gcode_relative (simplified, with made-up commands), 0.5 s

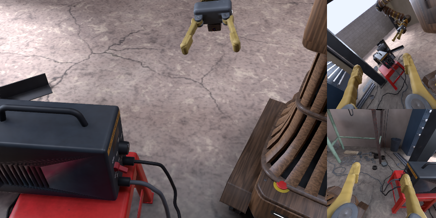R 250 -335 616, 89 35 -29, 31 -93 -19, 100. L 361 74 718, 0 -100 -7, -91 3 -41, 100. Camera 818 -117 1000, -62 -37 -69, -51 86 -1

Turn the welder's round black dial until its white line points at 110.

T1 G91 G1 X15.7 Y-5.5 Z-18.3 A-12.6 B3.9 C1.4 S100.0
T2 G91 G1 X-0.2 Y0.1 Z0.4
